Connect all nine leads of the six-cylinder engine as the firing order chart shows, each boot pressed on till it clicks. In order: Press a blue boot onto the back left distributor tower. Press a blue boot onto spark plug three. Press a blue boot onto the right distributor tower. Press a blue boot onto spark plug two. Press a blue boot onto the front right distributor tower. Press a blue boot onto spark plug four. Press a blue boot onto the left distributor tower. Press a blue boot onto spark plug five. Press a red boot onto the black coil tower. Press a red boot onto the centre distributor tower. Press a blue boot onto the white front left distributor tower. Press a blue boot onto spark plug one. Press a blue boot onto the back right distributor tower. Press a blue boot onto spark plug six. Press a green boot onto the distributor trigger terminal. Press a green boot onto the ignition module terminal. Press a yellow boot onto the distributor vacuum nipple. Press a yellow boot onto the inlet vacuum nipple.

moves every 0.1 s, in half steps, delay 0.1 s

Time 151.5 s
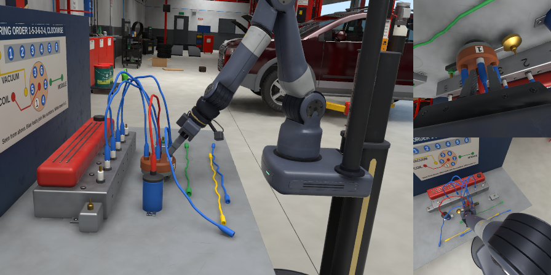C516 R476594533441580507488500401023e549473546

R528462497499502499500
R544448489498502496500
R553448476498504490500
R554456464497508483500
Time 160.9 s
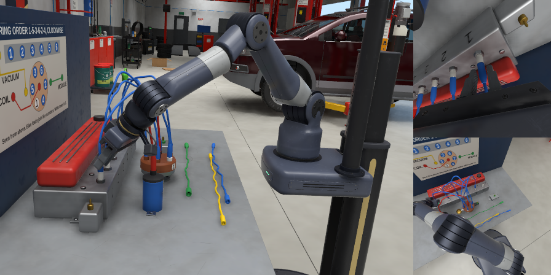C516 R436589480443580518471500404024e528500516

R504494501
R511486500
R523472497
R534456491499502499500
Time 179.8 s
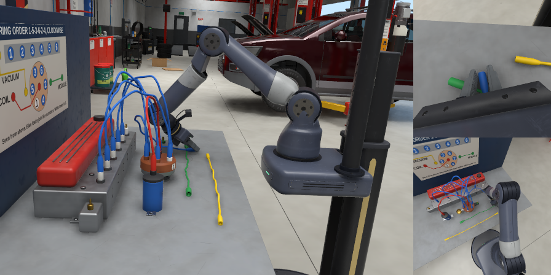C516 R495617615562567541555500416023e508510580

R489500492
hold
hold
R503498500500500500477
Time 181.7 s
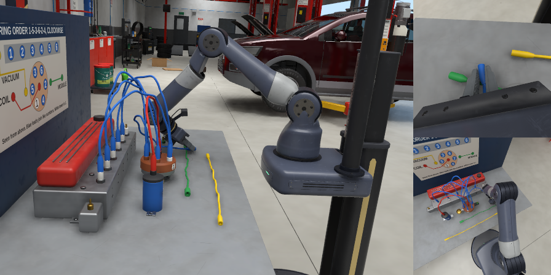C516 R492615613562567541555500416014e507510578

R480436495485502524500
R472430492479504533500
R462432488475506537500
R452436484475506540500
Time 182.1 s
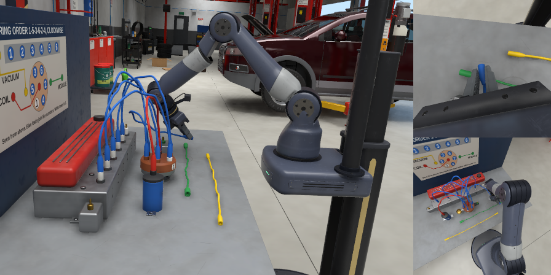C516 R487602612550581532553500415014e518496578

R443440481477506541500
R434442479475506543500
R429448479475506543500
R425454478477506541500
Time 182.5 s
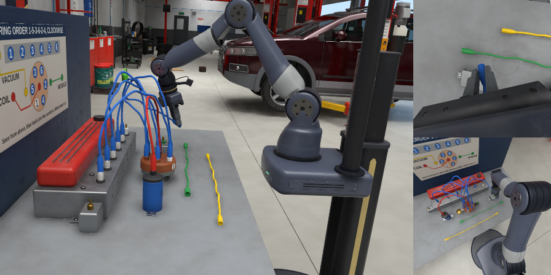C516 R475589607523596513549500413014e529486579

R417456476478506543500
R416462475478506543500
R415472473478506543500
R412480474478506546500
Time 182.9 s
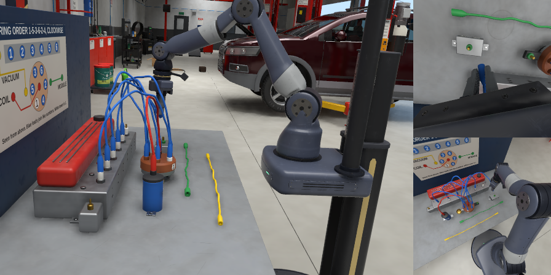C516 R457579602492600496545500411014e533483579

R416494472480506544500
R419506472481506543500
R433520477484506534500
R449526481488506527500
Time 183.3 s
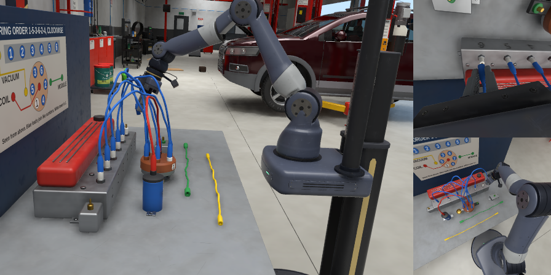C516 R438577596460590482542500409014e532484581

R470522488492504517500
R487516493497500509500
hold
R504504498500500500500
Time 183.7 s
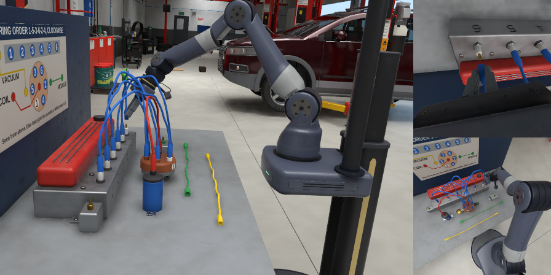C516 R430581593448582478539500408014e528487582

R504502498
hold
hold
R500502500499500501500
R500508500
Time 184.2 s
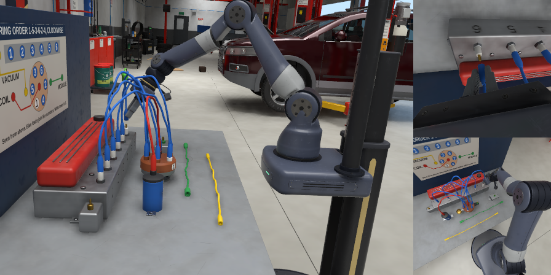C516 R430582593447582478539500408014e528488582

R503514500499500501500
R503518500500500503500
R501520501500500503500
R500522500
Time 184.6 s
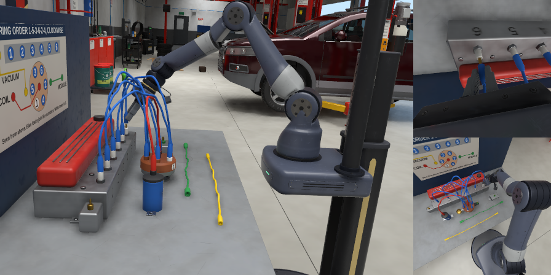C516 R430585593446581477539500408014e527489583

R501524499
R501526499
R501524499
R501524499
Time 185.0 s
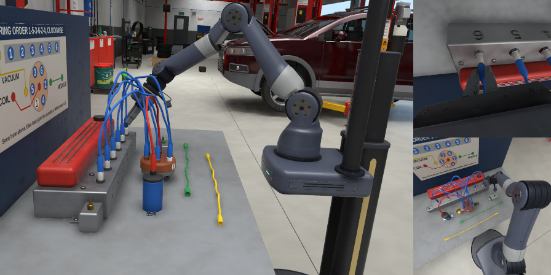C516 R430588593445580477539500408014e525490583

R501512499
R501506499
R501502499
R501496499
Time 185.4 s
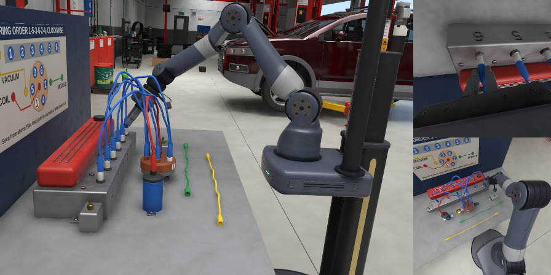C516 R430589593445580477539500408014e525490584

hold
hold
R501496499500500500510
R501496499500500500509
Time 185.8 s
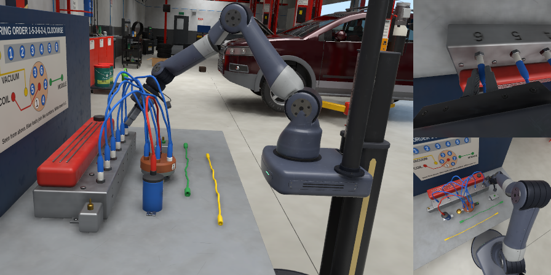C516 R430589593446581477539500408014e525490583

hold
R501498501
R506494503
R511486505
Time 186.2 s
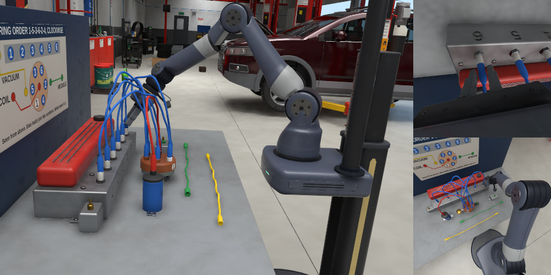C516 R430589593446581477539500408023e525490583

R521470507
R536454509500502500500
R550444512503510494500
R562446507504520487500
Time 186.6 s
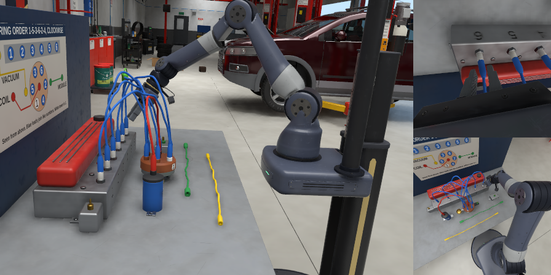C516 R434583594446581478538500408023e530486583

R572454497504528482500
R582464487505536474500
R586476477505540472507
R584486470504542470500
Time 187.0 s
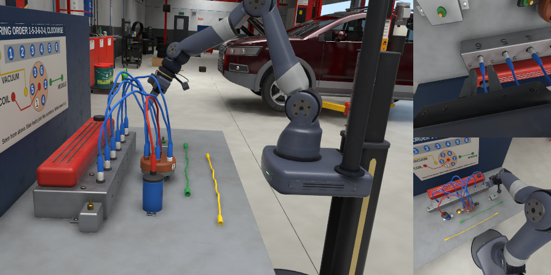C516 R449573594454588491519499402023e544476576

R583494463501542470500
R580500457498542470500
R578506450497544469500
R572510448494542469500
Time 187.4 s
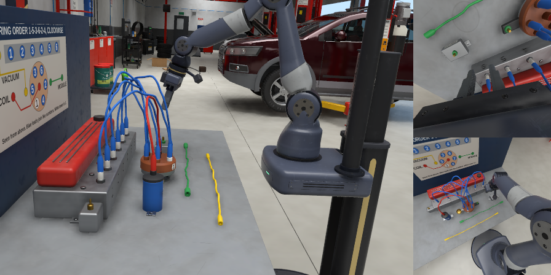C516 R467571587473596503487499401030e554471569

R570512445489542471500
R565514441488542472500
R560518438485542472500
R553520440484540473500
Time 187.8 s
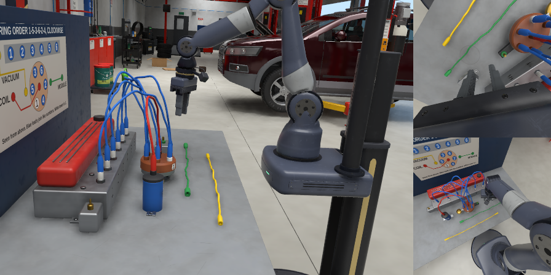C516 R484574573498600500452500412030e556470565

R548520438483540475500
R541520437481542476500
R535520437477542478500
R530522437476540479500
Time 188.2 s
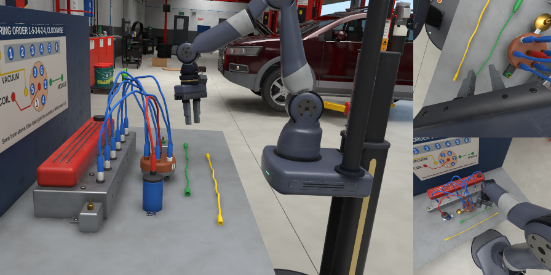C516 R493578561513598487430500429030e554470564

R524522440474540484500
R517524442473540485500
R512526445471542486500
R506528445471542489500
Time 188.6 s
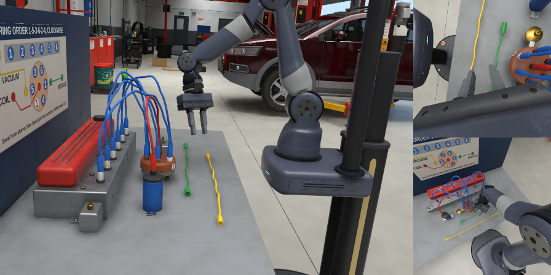C516 R499584547519591464411500453030e549472564

R503534442470540491500
R497538442470540494500
R493542446469540498500
R489548448467540499500
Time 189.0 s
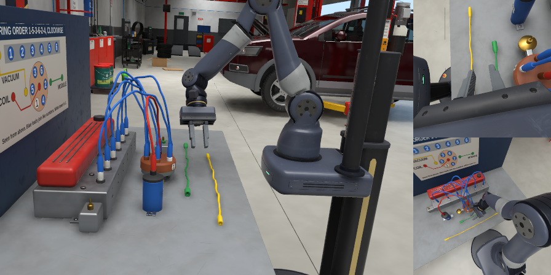C516 R499591534511579440401500483030e542476565

R486552451469540501500
R486554454472538503500
R488548463479530505500
R491534478486520503500
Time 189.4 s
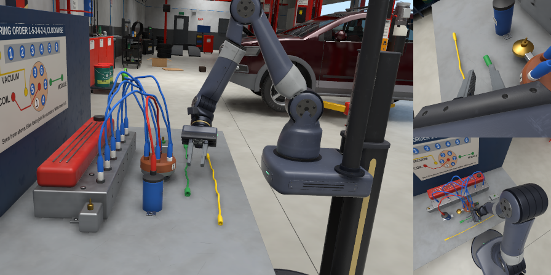C516 R496602523490563423401500513030e528485566

R495520487493512502500
hold
R501500501499500501500
hold
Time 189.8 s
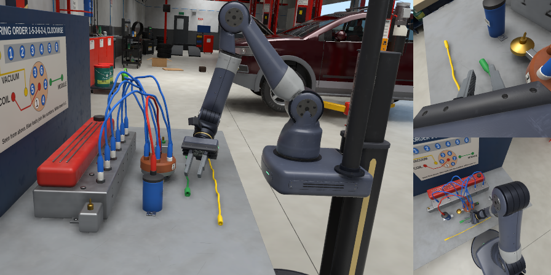C516 R495608519482558420403500522030e521490566

hold
R497506492
R495512482
R489522471500498500500
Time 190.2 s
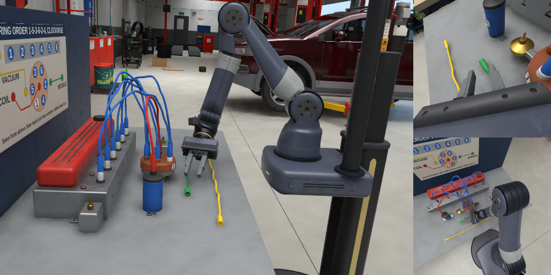C516 R495608519482557420403500522030e520491565

R488530463500496500500
R489532468
R492528479
R496520490
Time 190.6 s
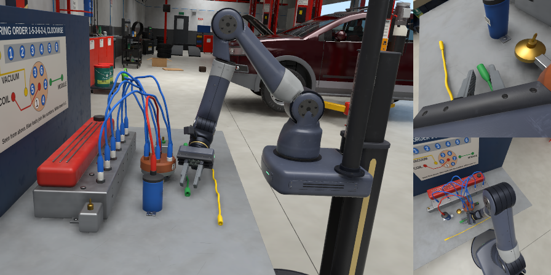C516 R492614511484557420402500520030e515497559

R500512497
R501504499
hold
hold
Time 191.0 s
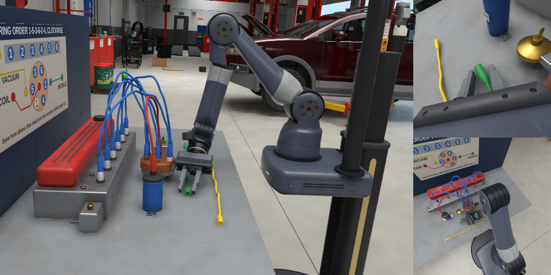C516 R491617510483557420402500521030e513500558

R501500501500500500470
hold
hold
hold
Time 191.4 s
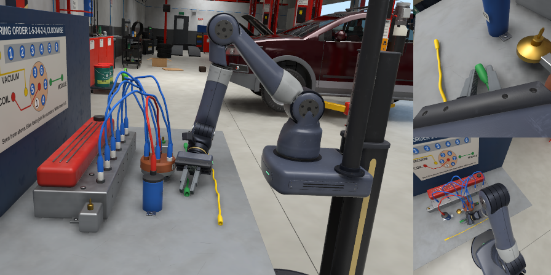C516 R491617510483557420402500521016e513500558

hold
hold
R501490501
R504480501501498501500
R511464508506492500500
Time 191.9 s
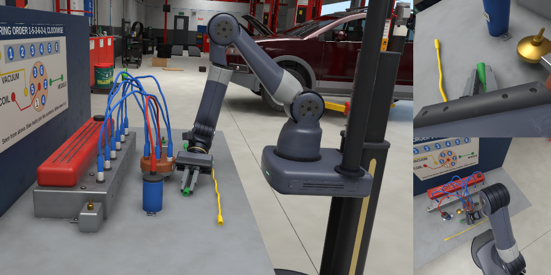C516 R491617510483557420402500520016e513499558

R519448515510484498500
R527438526517474497500
R535436533524466498500
R536442540527460501500
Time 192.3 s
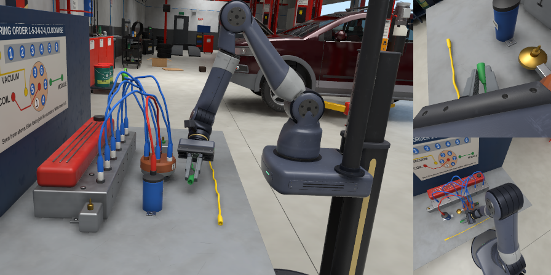C516 R495607513493564423400500509016e524488559

R536448543528458502500
R529456545528460502500
R525462546528460505500
R521470548528458508500
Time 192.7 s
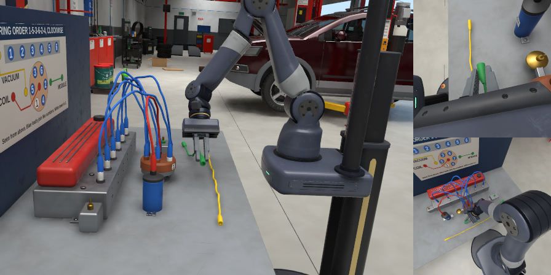C516 R502595522512579439402499479016e540477560

R517474546527458509500
R512476548527458512500
R507478548526458514500
R502482547524460515500
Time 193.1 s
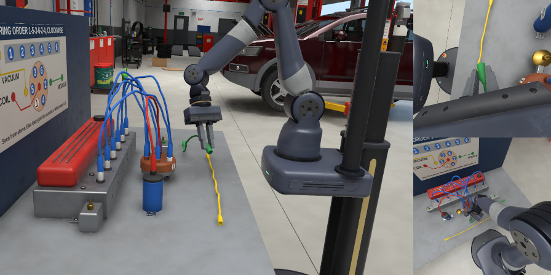C516 R506589533521590463414499450016e549472559

R498484545522460518500
R493484548522458521500
R487486548520458522500
R483488544519460524500
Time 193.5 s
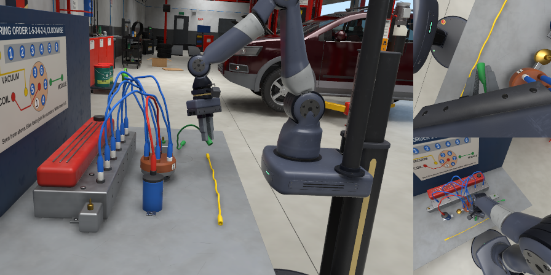C516 R505585543516598485433499425016e557469559

R478490543517460525500
R473490543515460525500
R470492540512460525500
R464496535509460528500
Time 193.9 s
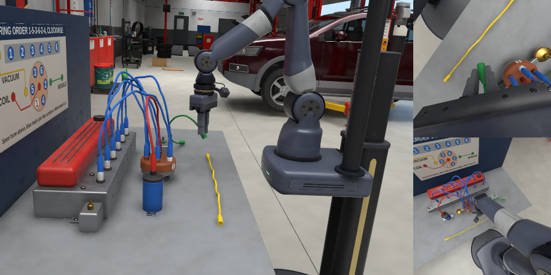C516 R500583553500600500460500409016e563467559

R457496533508460530500
R454500531506460531500
R451504525503462531500
R445510520499460530500
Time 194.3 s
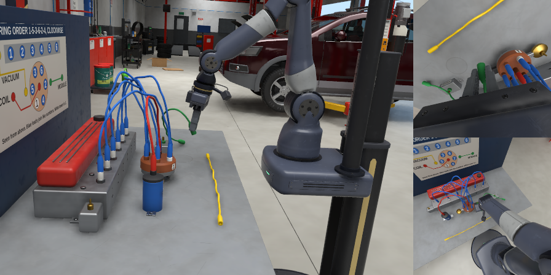C516 R491582560477597502489500401016e566467561

R442514514496460530500
R445518508496466527500
R452522504498472523500
R455524501498474520500
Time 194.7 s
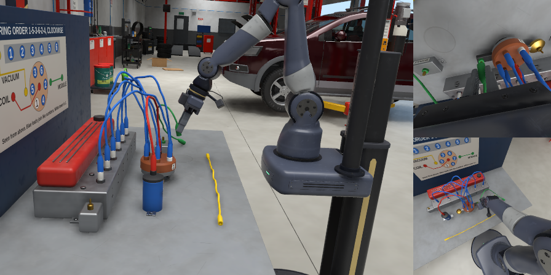C516 R477586563456589490520499402016e556469564

R452528498496476518500
R450534497495478517500
R465528496496484513500
R480518498
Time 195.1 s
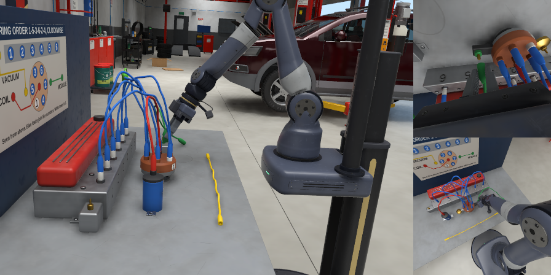C516 R468592562449584481535500406016e546474567

R496506499500496503500
hold
hold
hold
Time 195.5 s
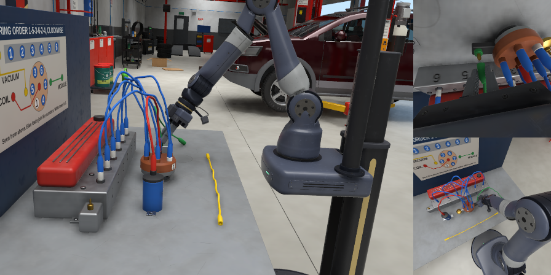C516 R465595562447582478539500408016e542476568

R500504500
R500508500499500501500
R501512501
R501518501
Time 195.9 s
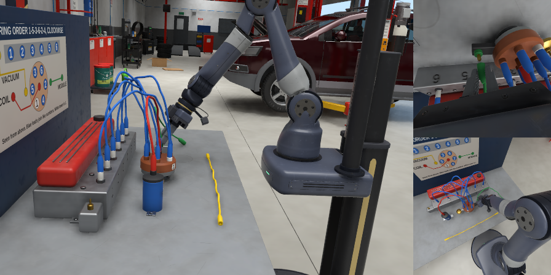C516 R465596562446581477539500408016e540476569

R501522501
R501522501
R501522501
R503526500
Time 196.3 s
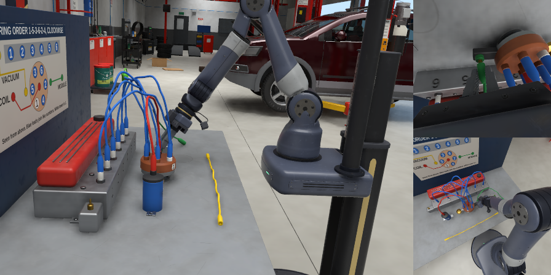C516 R465600562446581477539500408016e537478569

R503522500
R503520500
R503510500
R503504500
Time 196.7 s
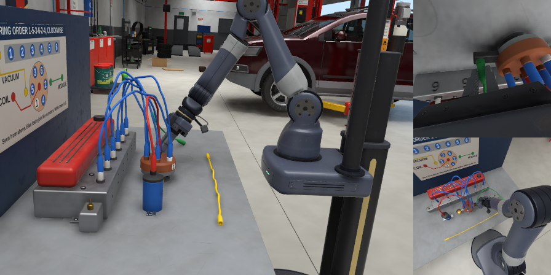C516 R465602562445580477539500408016e535480570

R503498500
R503494500
hold
R503492500
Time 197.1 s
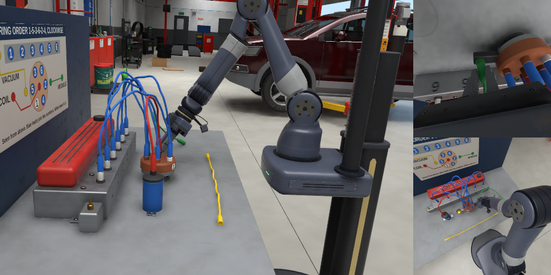C516 R465602562446581477539500408016e536479569

hold
hold
R503494500499500501510
hold
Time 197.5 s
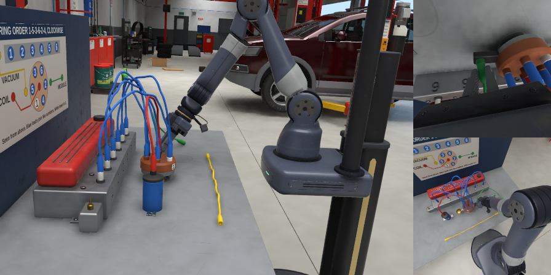C516 R465602562447582478539500408016e536479569

hold
hold
R501498501
R507490504
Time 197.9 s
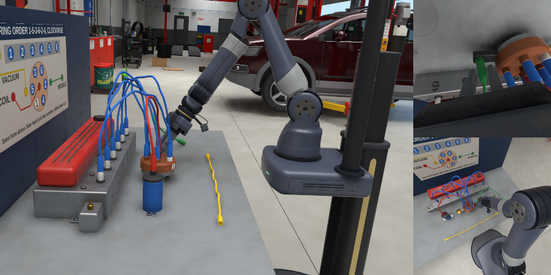C516 R465601562446581477539500408026e536479569

R516480507
R529462514
R540446522503496497500
R549444539504490490500
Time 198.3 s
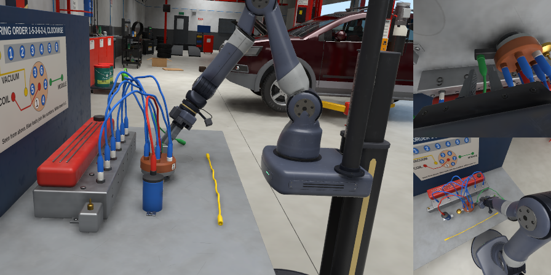C516 R470595564447581477539500408026e542476570

R554450557507484484500
R553464581512478476500
R545478601518474470500
R531492615523472464500
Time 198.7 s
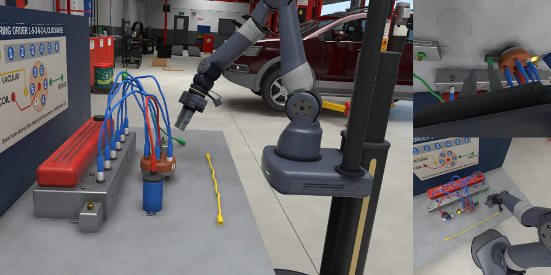C516 R481585579461589477552500414026e556470572

R515502620526474461500
R501510623529476461500
R491516619530476465500
R485528613533478465500
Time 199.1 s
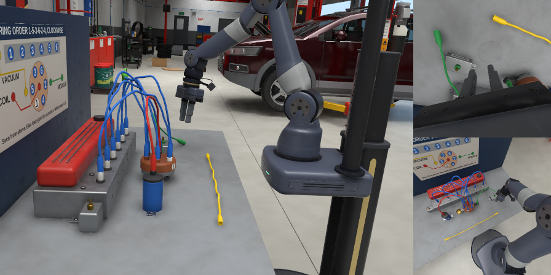C516 R483586605490599491567500426026e549474579

R484538604536480465500
R485550585535480470500
R487556571533482474500
R490548548524488481500
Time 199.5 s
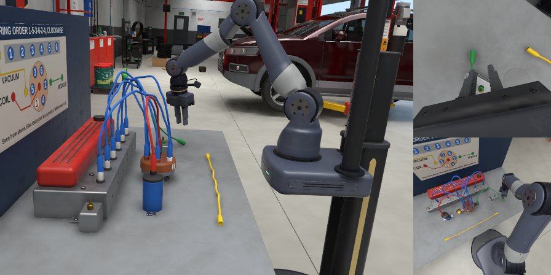C516 R480595626514598516578500437026e534484586

R493536527517492488500
R499520513510494496500
hold
hold
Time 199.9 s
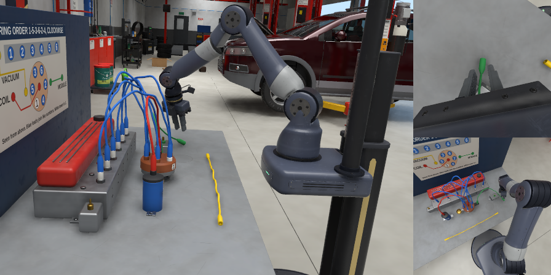C516 R478602631520594528581500441026e526491588

hold
R501508501501508499500
R506520506503520497500
R509536511504534496500
R509544514506540494500
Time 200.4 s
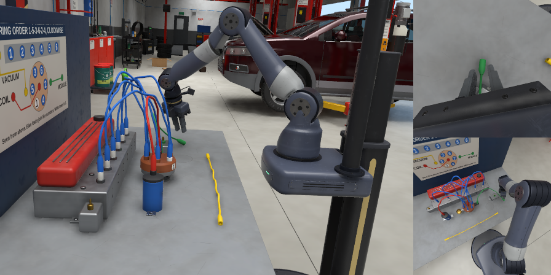C516 R479604632523594527577500436026e524494589

R507546510504534496500
R504538504503524497500
R500526500501514499500
R499514499500504500474
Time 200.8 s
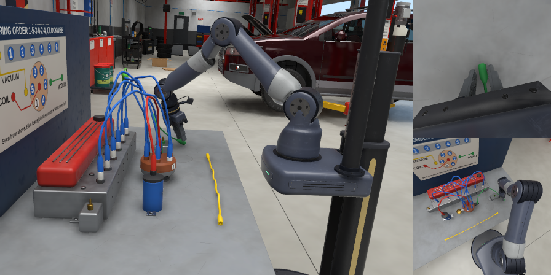C516 R480614634532592523558500418026e518503594

R500506497
hold
hold
hold
